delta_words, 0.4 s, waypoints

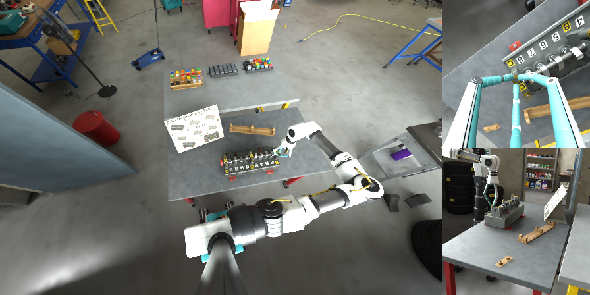R 403 952 438, 0 100 0, -61 0 79, 13, tips 0 -13 199, 10 5 199, -12 7 200. Base. Camera 1136, -1 89 46, 100 1 0

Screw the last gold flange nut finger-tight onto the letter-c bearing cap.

R down 1 away 1 ccw 29 open 6t500496500i503503500m497502500 B500500500
